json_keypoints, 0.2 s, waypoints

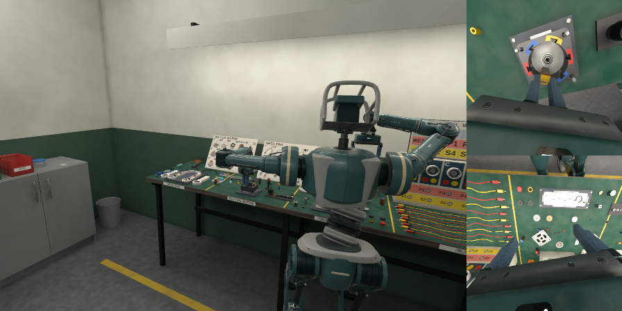R 310 -168 309, 0 0 -100, 0 100 0, 110. L 428 469 65, 6 -1 -100, -71 -71 -4, 17. Base. Camera -1064 225 611, 95 21 -23, 22 -98 2
{"right": {"points": [309.8, -167.9, 428.6, 309.9, -232.9, 308.7, 309.9, -102.9, 308.6]}, "left": {"points": [421.4, 469.6, 184.7, 415.4, 455.9, 64.2, 441.4, 481.9, 65.5]}, "base": [0.0, 0.0, 0.000]}

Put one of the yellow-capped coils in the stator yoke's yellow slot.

{"right": {"points": [309.9, -168.1, 428.4, 310.0, -233.1, 308.4, 309.9, -103.1, 308.4]}, "left": {"points": [421.2, 469.9, 183.8, 418.6, 458.8, 63.5, 438.5, 478.6, 64.5]}, "base": [-0.1, -0.1, 0.000]}
